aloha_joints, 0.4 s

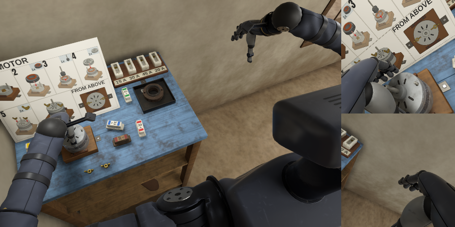R joints 100 48 -77 111 71 -90 61, 543 -179 272, 0 0 -100, 100 0 0, 96, tips 15 -12 123, 21 106 124, 4 106 125, -13 107 122, -28 104 102. L joints 35 94 -42 111 68 -51 37, 480 480 105, -1 1 -100, -99 -16 1, 91, tips 15 6 125, 21 -100 125, 4 -99 125, -13 -96 122, -28 -95 107. Torso joints 647. Base. Camera 16 292 844, 50 -20 -84, -32 -95 3
[0.616, 1.633, -0.739, 1.937, 1.194, -0.898, 0.640, 0.94, 0.015, 0.006, 0.125, 0.021, -0.100, 0.125, 0.004, -0.099, 0.125, -0.013, -0.096, 0.122, -0.028, -0.095, 0.107, 1.746, 0.837, -1.337, 1.942, 1.238, -1.569, 1.069, 1.00, 0.015, -0.012, 0.123, 0.021, 0.106, 0.124, 0.004, 0.106, 0.125, -0.013, 0.107, 0.122, -0.028, 0.104, 0.102, 0.647, 0.000, 0.000, 0.000]

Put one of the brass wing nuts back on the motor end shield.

[0.720, 1.804, -0.733, 2.020, 1.449, -0.907, 0.452, 1.00, 0.015, 0.013, 0.123, 0.021, -0.106, 0.123, 0.004, -0.108, 0.124, -0.013, -0.108, 0.121, -0.028, -0.106, 0.101, 1.746, 0.838, -1.337, 1.946, 1.238, -1.569, 1.071, 1.00, 0.015, -0.012, 0.123, 0.021, 0.106, 0.124, 0.004, 0.106, 0.125, -0.013, 0.107, 0.122, -0.028, 0.104, 0.102, 0.648, 0.000, 0.000, 0.000]
